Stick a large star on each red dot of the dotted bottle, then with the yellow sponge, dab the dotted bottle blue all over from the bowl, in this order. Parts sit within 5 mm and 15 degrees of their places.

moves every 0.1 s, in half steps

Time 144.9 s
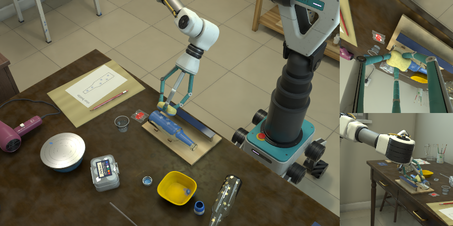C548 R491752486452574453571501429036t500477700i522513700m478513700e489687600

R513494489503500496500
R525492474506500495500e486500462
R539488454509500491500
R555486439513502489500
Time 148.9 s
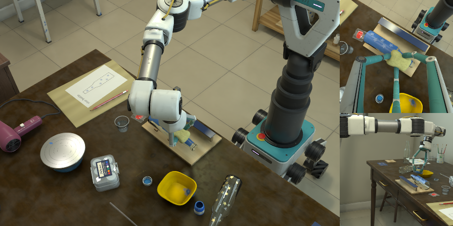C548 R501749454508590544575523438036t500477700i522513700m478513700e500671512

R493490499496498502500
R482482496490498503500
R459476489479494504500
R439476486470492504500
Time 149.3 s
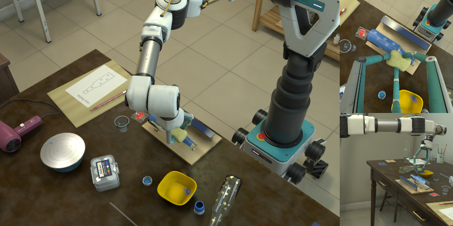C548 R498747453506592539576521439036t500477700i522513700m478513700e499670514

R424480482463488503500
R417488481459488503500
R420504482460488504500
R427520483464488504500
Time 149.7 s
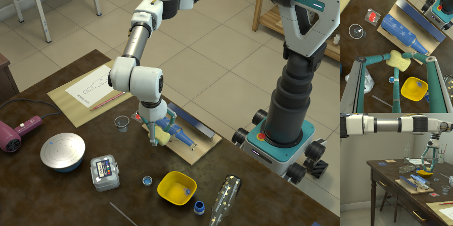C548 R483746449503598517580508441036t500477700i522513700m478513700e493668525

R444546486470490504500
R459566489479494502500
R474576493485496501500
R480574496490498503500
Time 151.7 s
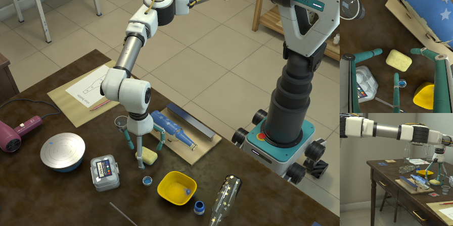C548 R473768445500600500583500445092t500448699i545526699m454526699e489679532

R503490501
R503478501501498502500
R506458504500492504500
R511434508499484507500
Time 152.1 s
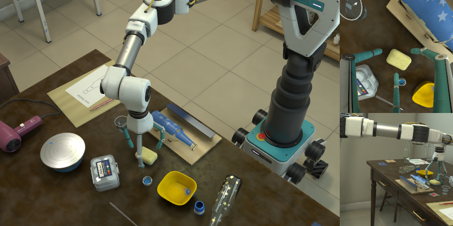C548 R473765445499600501584501446092t500448699i545526699m454526699e489678532

R521418519499470512500
R533408535497456517500
R546416551498442523500
R553430565498432528500
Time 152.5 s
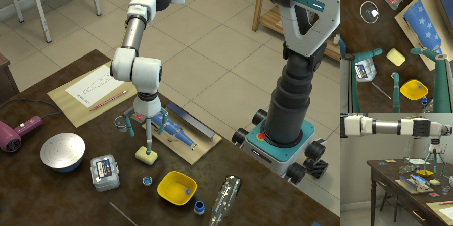C548 R477751450490599498594509467092t500448699i545526699m454526699e486669541

R558452572499426530500e483458587
R560478575499424530500e486470588
R561498577499424530500e487486591
R562512579498426528500e491494594
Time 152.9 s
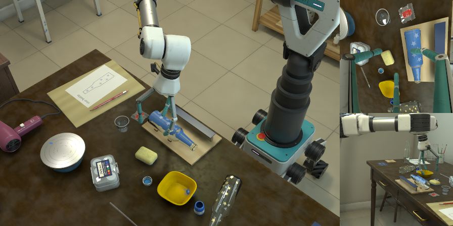C548 R485745462474596488596527511092t500448699i545526699m454526699e484662557

R562514579496426529500
R562516579496426529500
R553522570498432528500
R538530553500442522500
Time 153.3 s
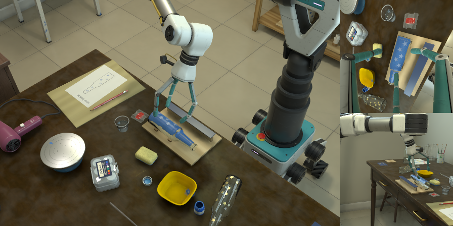C548 R495748475466590472575543549092t500448699i545526699m454526699e483663573

R521542528501460515500
R503554505500478509500
R489558487e497524495
R482554482e497520486
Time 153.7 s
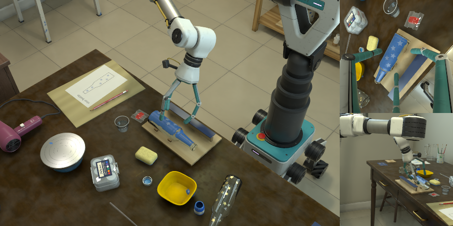C548 R496757477465587466562548562092t500448699i545526699m454526699e483667577

R485542483
R491528487
R496514493500500500500
hold
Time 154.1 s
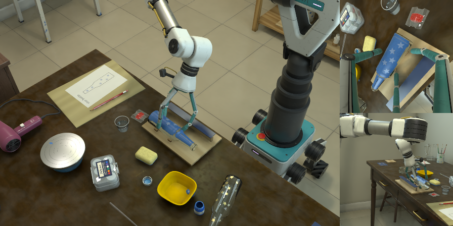C548 R494763475465588466562548562092t500448699i545526699m454526699e483669575

R502500499
hold
hold
Rt500505500i496498500m504497500
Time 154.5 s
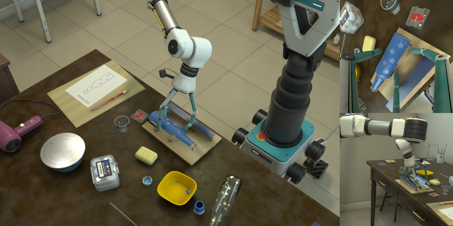C548 R494763474466588466562548562092t500448699i545526699m454526699e483669574

hold
Rt500505500i496497500m504497500
Rt500505500i496497500m505498500
Rt500505500i496498500m505498500
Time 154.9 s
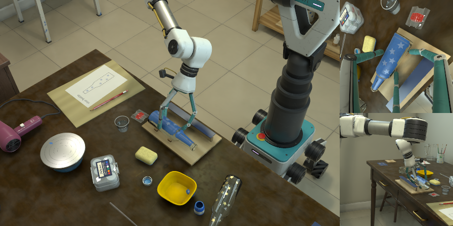C548 R493763474466588466562548562080t500454699i541523699m459523699e483669575

Rt500505500i495498500m504498500
Rt500499500i496498500m504497500
Rt500499500i496498500m504497500
Ri496497500m504497500
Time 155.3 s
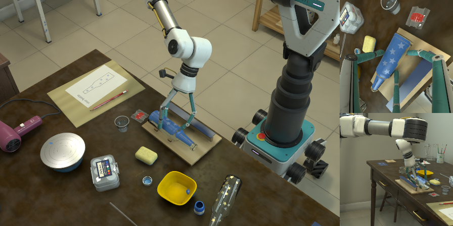C548 R494763474466588466562548562073t500455699i536521699m464521700e483669575

Ri496497500m504497500
Ri496497500m504497500
Ri501500500m504497500
Rm504497500
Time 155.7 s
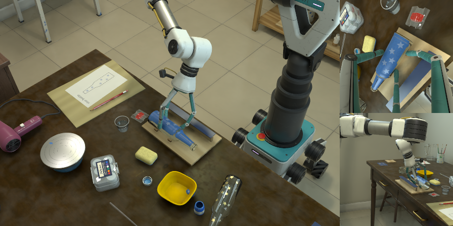C548 R494763474466588466562548562070t500454700i534520700m466520700e483669575

Rm505497500
hold
hold
Rm505497500
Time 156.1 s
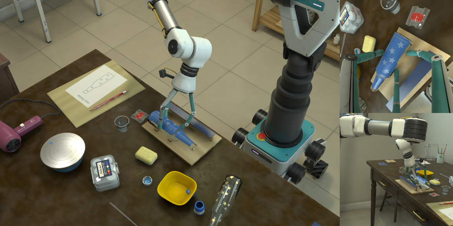C548 R494763474466588466562548562070t500454700i535520700m467520700e483669575

hold
hold
Rm505496499
hold
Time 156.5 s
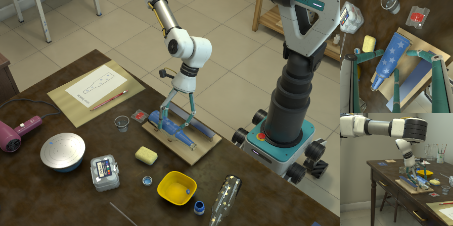C548 R494763474466588466562548562070t500454700i535520700m468520700e483669575

hold
hold
hold
hold
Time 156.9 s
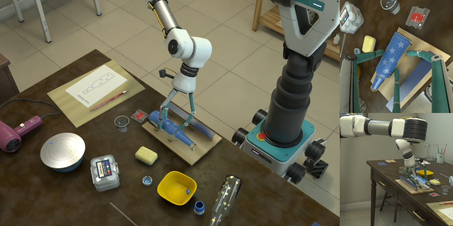C548 R494763474466588466562548562069t500454700i535520700m469519700e483669575

hold
hold
Ri499500500m501498500
Rt500505499i494496499m506495498
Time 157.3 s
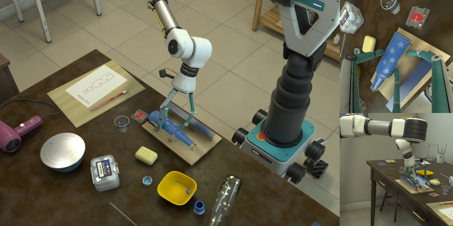C548 R494763474466588466562548562069t500454700i535520700m469519700e483669575

Rt500510499i488493498m512492497
Rt500512498i486491497m515490496
hold
R502494499502500499500t500513499i489492498m513489497
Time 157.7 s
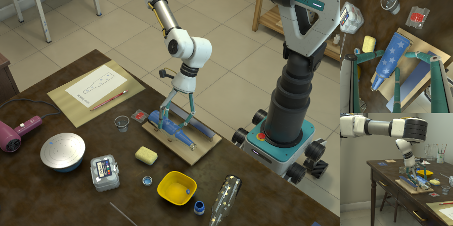C548 R494763474466588466562548562060t500456699i528519699m474519699e483669575

R502490499504500496500t500513499m511489497
R499486498512500487500i491492498
R497486495521500480500i494492498
R496486493527500473500
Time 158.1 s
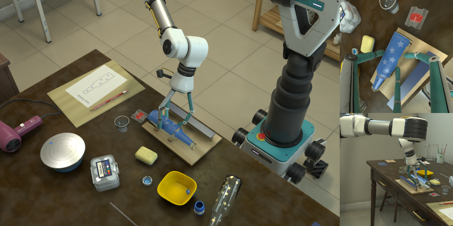C548 R493762475471592472565540565057t500456699i525518698m476519699e483668573

R497486490530500470500i495492498m508488497
R497488490531500469500
R496488488531500469500e501498448
R495488489531500469500m508487497e503502443
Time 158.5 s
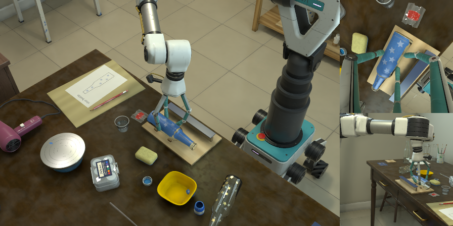C548 R493761474489599490570515570057t500455699i526517698m476518699e483667565

R495490489531500469500e505506437
R496490491531500469500
R496494491531500469500i496492498m507487497
R496494491531500469500
